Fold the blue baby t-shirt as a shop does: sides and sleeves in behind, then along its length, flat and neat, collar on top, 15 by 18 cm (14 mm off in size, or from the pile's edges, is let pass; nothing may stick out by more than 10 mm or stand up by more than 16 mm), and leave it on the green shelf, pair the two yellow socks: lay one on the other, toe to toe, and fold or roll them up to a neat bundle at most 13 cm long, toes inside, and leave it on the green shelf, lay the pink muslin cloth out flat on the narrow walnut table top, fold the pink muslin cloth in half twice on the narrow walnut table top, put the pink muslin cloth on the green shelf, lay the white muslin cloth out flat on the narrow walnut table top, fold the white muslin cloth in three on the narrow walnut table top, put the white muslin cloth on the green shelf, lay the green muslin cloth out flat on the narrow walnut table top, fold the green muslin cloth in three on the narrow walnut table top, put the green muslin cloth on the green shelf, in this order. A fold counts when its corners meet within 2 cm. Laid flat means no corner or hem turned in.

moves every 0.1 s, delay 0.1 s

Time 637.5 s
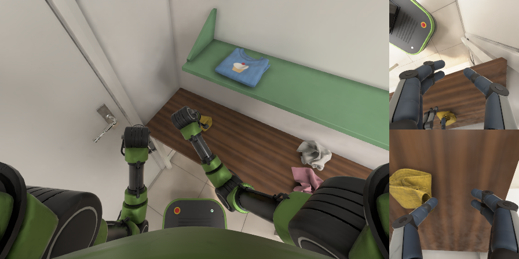C559 R500675350503600506453506412063t500460646i512539647m488539647e537656269 L445669326504600507445496583034t500526645i512475646m488475646e446661236

R498488496501500499500
R499488498502500499500
R500488500
R502489500502500499500
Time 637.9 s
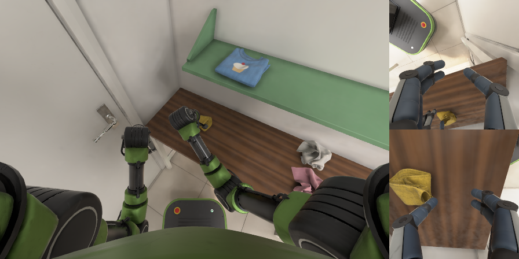C559 R499671349504600507453508412063t500460646i512539647m488539647e536655269 L445669326504600507445496583034t500526645i512475646m488475646e446661236

R502490501
R502491501
R502493502501500500500
R501495501
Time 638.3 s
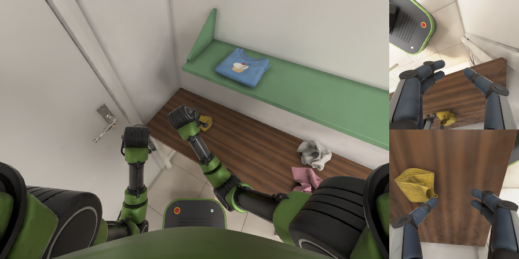C559 R500668350505600508453510412063t500460646i512539647m488539647e536655270 L445669326504600507445496583034t500526645i512475646m488475646e446661236

R501497500501500500500
hold
hold
hold
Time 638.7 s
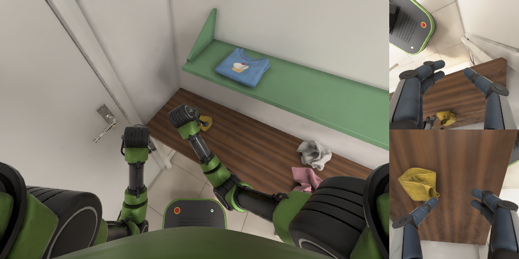C559 R500667350505599509453510412063t500460646i512539647m488539647e536655270 L445669326504600507445496583034t500526645i512475646m488475646e446661236

R502499501501500499500t500505500i500495500m500495500
R503499503502500499500
R504500506504500498500i500495500m500495500
R505500509506501497500t500505500i500495500m500495500
R507501512508501495500t500503500i500498500m500498500
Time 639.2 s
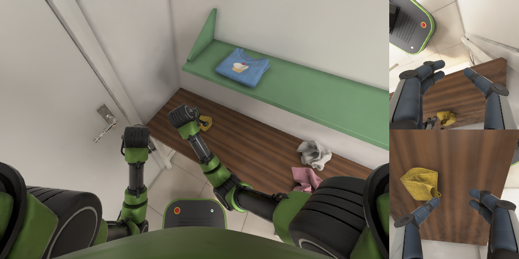C559 R501668352507599513453514413053t500465646i512535647m488535647e536655270 L445669326504600507445496583034t500526645i512475646m488475646e446661236

R508503514510501494500t500510498i500493499m500493499
R509505515512501493500t500503499i500498499m500498499
R509506515514502492500t500508498i500493499m500493499
R508508514514502492500t500497501i500501501m500501501
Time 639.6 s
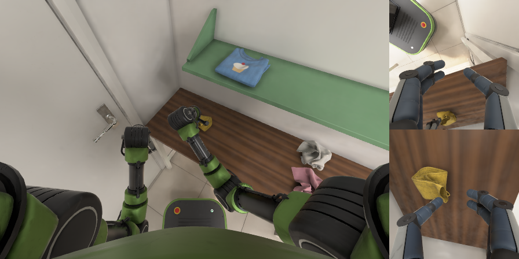C559 R503668357513597522453526415042t500471645i512530646m488530646e537656268 L445669326504600507445496583034t500526645i512475646m488475646e446661236

R508509512514502492500i500501501m500501501
R507513510513501493500
R506516508511501494500
R505518506510501495500
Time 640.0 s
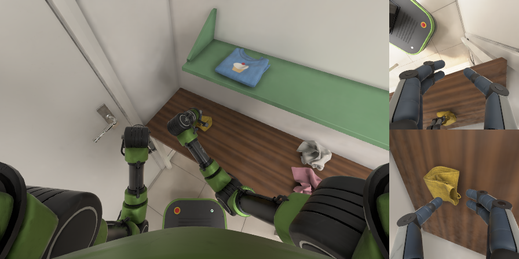C559 R506673361522590537455543422045t500468646i512531647m488531647e539657265 L445669326504600507445496583034t500526645i512475646m488475646e446661236

R504518506508501496500
R504516505506501498500
R504513504
R503509503
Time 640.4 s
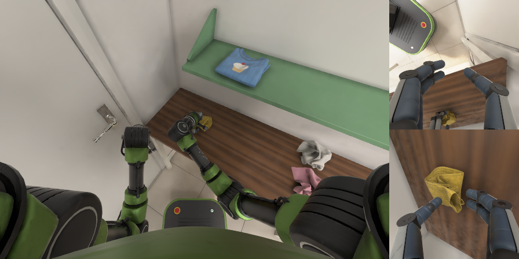C559 R507677363526587542456550425045t500468646i512531647m488531647e540658263 L445669326504600507445496583034t500526645i512475646m488475646e446661236

R502506502
hold
hold
hold
